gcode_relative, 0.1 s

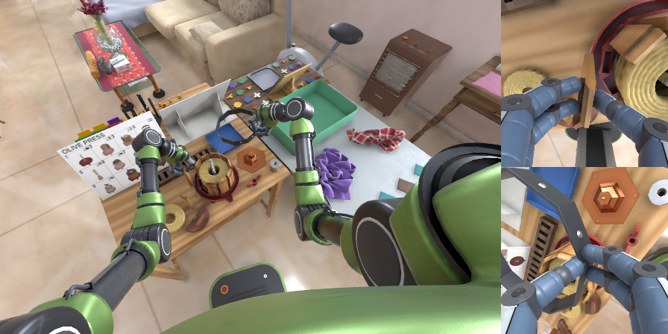R 639 -203 1102, 30 23 -92, -60 -71 -37, 0, tips 0 -7 145, 12 7 146, -12 7 146. L 618 134 969, 0 3 -100, 2 -100 -3, 9, tips 0 14 144, 12 -11 147, -12 -12 146. Base. Camera 101 -20 1757, 49 -14 -86, -28 -96 0

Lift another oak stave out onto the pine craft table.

T2 G91 G1 X0.3 Y0.8 Z0.3 A0.0 B0.0 C0.0 S0.0
